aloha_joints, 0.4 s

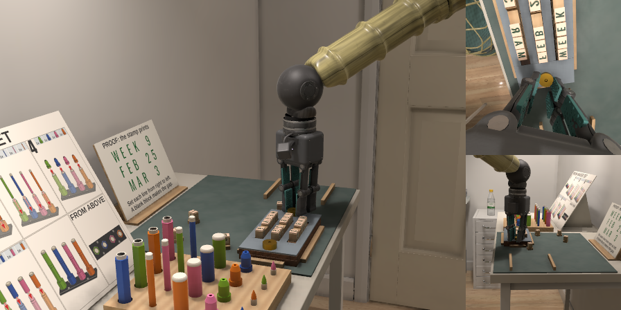R joints 112 20 59 108 -76 -62 -25, 657 49 827, 0 0 -100, 97 24 0, 23. Torso joints 559. Camera -220 688 1236, 84 -47 -27, -49 -87 -3
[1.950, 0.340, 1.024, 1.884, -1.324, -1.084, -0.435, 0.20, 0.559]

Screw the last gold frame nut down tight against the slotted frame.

[1.972, 0.330, 1.002, 1.892, -1.308, -1.062, -0.257, 0.12, 0.560]
